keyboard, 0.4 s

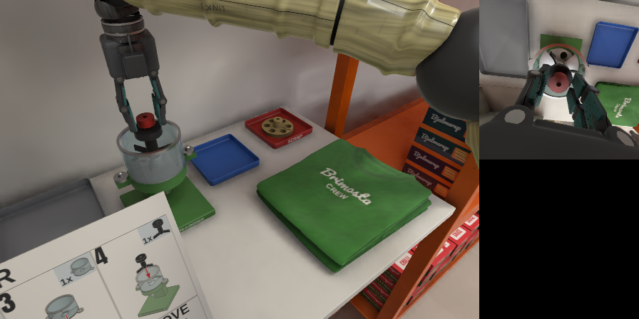R -186 298 510, -1 100 0, 91 1 41, 42. Base. Camera 558, -1 63 78, 100 2 0

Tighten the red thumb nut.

> q44
